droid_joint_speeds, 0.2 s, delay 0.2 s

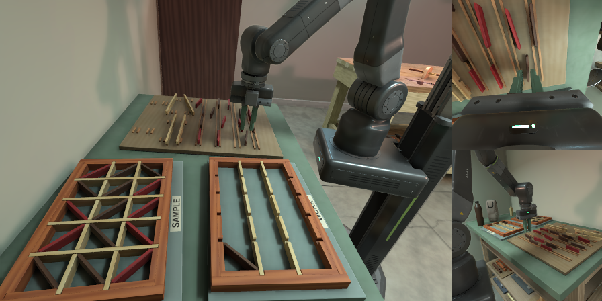R joints -32 28 103 0 49 -64, 429 154 62, 0 0 -100, -99 -11 0, 16. Torso joints 438. Camera 388 796 368, 13 -84 -53, -98 -20 8

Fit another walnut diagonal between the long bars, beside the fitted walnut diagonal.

[-0.01, 0.10, 0.07, -0.01, -0.19, 0.14, 0.86, 0.000]
